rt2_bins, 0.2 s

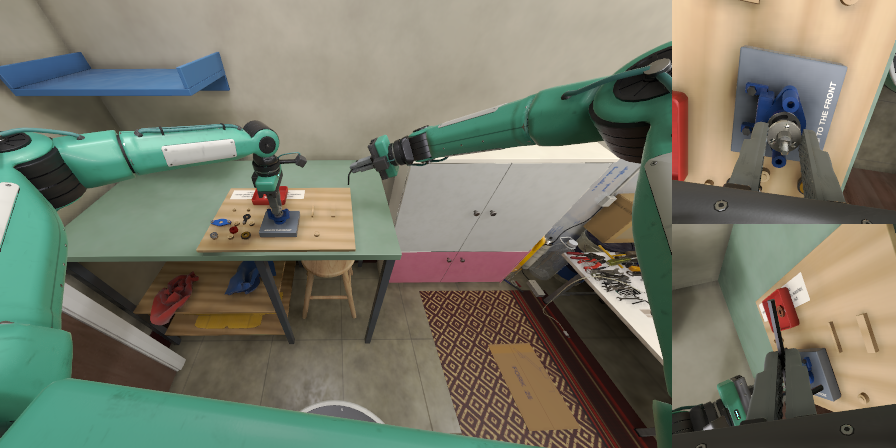R 761 20 177, 21 84 -50, -11 -48 -87, 4. L 644 249 98, 0 0 -100, -99 -12 0, 27. Camera 138 10 536, 71 8 -70, 11 -99 0

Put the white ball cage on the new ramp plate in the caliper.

0 128 128 128 128 128 128 255 128 128 124 128 128 128 214
